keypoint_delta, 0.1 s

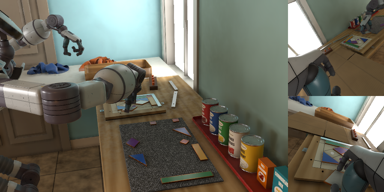R -110 593 1399, -18 98 2, 14 0 99, 25, tips 24 27 134, 25 89 135, 9 55 79. L -467 419 1894, -3 98 -17, -99 0 17, 19, tips 25 -31 133, 25 -86 135, 9 -54 93. Camera 641, -2 35 94, 100 6 0

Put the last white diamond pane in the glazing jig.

R483500556501500523503500491t501513496i502489496m500500500 L499500500506500499497500501m499500499
